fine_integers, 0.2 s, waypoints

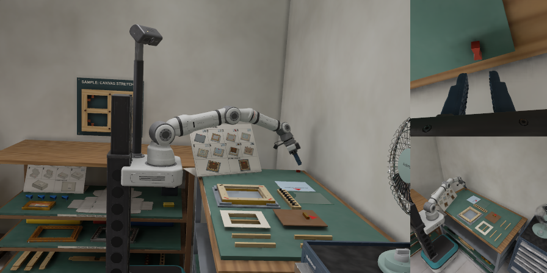R 879 200 75, 47 -17 -87, 34 94 -1, 26. Base. Camera 60 -1975 567, 11 98 -16, 99 -10 5
87925,20000,7476,4468,25859,-1269,2582,0,0,0

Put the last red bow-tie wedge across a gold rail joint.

87833,20005,5929,4223,25899,-1208,2582,1,-1,0
